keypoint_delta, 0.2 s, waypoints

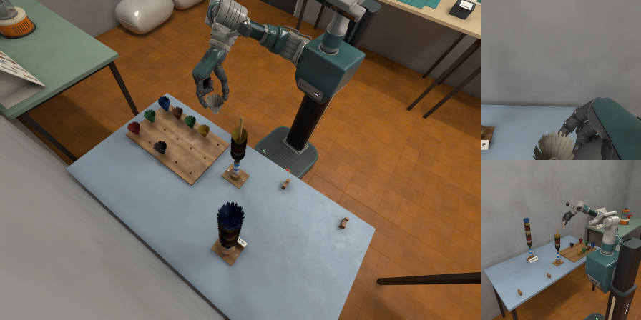R -45 496 485, 22 89 -39, -86 -1 -51, 32, tips 15 14 125, 15 79 125, 6 44 69, -10 41 62, -21 40 56. Base. Camera 898, 6 87 49, 100 -6 0

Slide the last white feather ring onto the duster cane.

R533465484494501501522501510t500503500i500497499m500500500r500500501l500500500 B500500500
